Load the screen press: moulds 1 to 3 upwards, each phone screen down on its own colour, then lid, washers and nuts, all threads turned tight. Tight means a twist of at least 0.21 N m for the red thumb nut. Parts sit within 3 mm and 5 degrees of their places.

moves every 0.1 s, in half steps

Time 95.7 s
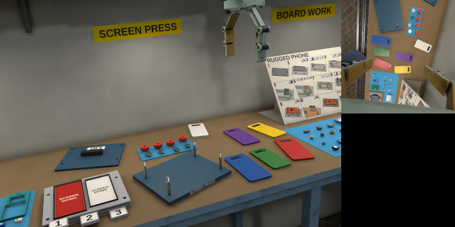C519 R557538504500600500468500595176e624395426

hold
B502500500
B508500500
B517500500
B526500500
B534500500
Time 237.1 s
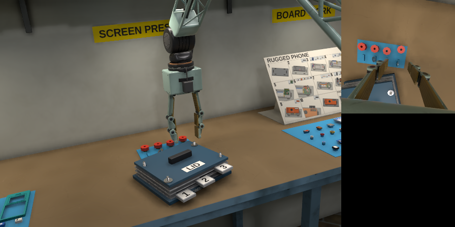C519 R503602504500600500595500532070e539443420

hold
hold
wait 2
R499500499501510499466
R496500499503524497500
R494500497504544493500
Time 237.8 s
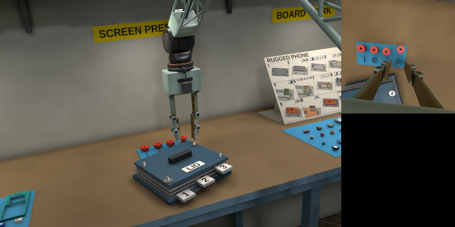C519 R503602504501600500597499524041e538443419

R493500496506560492500
R490500496507566490500
R490500496508568492500
R490502496508568492500
R493500493511568492500
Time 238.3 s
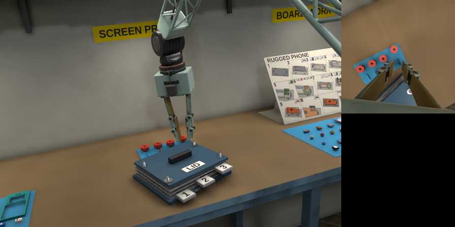C519 R501602503509600504594492467030e533444417

R490500493511568492500
R490500493513568493500
R490502496516570493500
R492500494516566493500
R492500494516560493500
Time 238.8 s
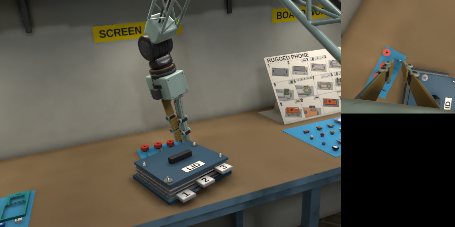C519 R498602502519598507558495418030e527445415

R494500497513546496500
R494500497508530497500
R499498499504516499500
R500500500503508500500
R500500500
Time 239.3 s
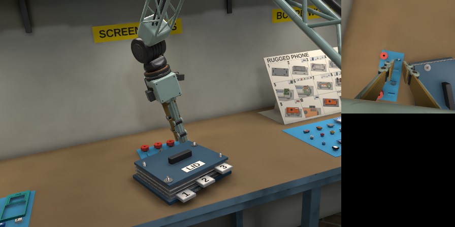C519 R497602501523597508535500406030e524446415

hold
hold
hold
hold
R503512503
R506524503
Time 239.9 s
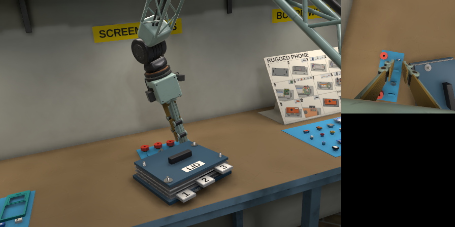C519 R498603501523597509535500406030e524446415

R506530503
R506524500
R504518501
R503512500
hold
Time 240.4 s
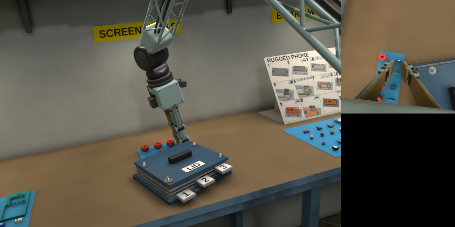C519 R499608502523597508534500406030e524449417

hold
R500500500500500500488
hold
hold
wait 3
R500486500
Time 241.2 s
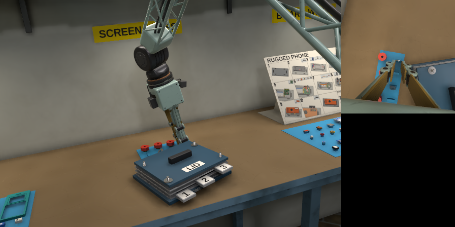C519 R499608502523597508534500406021e524449417

R501470501499502504500
R504446501494502514500
R508432500490502524500
R517428489487502533500
R525440477487504535500
